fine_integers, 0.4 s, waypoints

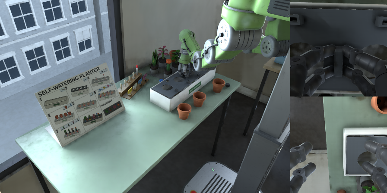R 405 -425 1030, 0 0 -100, -1 100 0, 76, tips 18 -46 147, 18 46 147, -18 46 147, -18 -46 147. L 487 -153 913, -7 0 -100, 1 100 0, 5, tips 18 10 146, 18 -11 146, -18 -11 146, -18 11 146. Base. Camera -213 981 1744, 54 -58 -61, -73 -68 0
40521,-42532,102995,141,-31414,4,7590,1842,-4621,14685,1842,4569,14655,-1842,4569,14655,-1842,-4569,14656,48681,-15307,91266,-83,-30669,-34,505,1847,1046,14572,1842,-1059,14592,-1842,-1058,14591,-1842,1062,14589,0,0,0

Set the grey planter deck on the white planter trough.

40555,-42553,102978,142,-31410,-3,7599,1842,-4603,14686,1842,4604,14655,-1842,4604,14655,-1842,-4605,14656,48687,-15307,90871,-97,-31187,118,0,1842,-1574,13024,1842,2817,11814,-1842,2775,11953,-1842,-2763,11961,3,-3,-2
